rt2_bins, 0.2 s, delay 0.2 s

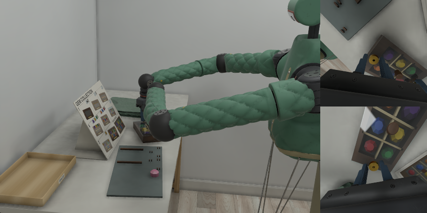R 773 -435 58, 1 0 -100, 51 86 0, 34. L 696 -259 59, 1 0 -100, 72 -70 1, 34. Base. Camera 478 1511 758, 10 -95 -30, -99 -12 3

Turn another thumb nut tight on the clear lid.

0 128 128 127 126 127 178 176 127 128 128 128 128 137 176 128 128 128
